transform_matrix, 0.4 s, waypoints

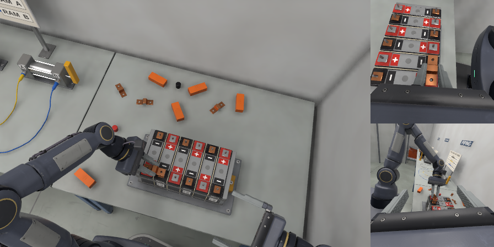R 305 -121 382, 4 99 -14, 92 2 38, 110. L 387 135 179, 11 -66 -75, -99 -17 1, 23. Base. Camera 163 -43 1099, 41 15 -90, 42 -91 4
right matrix: -0.379 0.924 0.041 0.305 0.145 0.016 0.989 -0.121 0.914 0.381 -0.140 0.382; gripper: 0.110
left matrix: 0.130 -0.986 0.108 0.387 -0.735 -0.169 -0.657 0.135 0.666 0.005 -0.746 0.179; gripper: 0.023
base: 0.000 0.000 0.000

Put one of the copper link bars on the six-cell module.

right matrix: -0.380 0.924 0.041 0.305 0.145 0.016 0.989 -0.121 0.913 0.382 -0.140 0.382
left matrix: 0.125 -0.986 0.112 0.386 -0.734 -0.168 -0.658 0.135 0.668 0.000 -0.744 0.164; gripper: 0.000
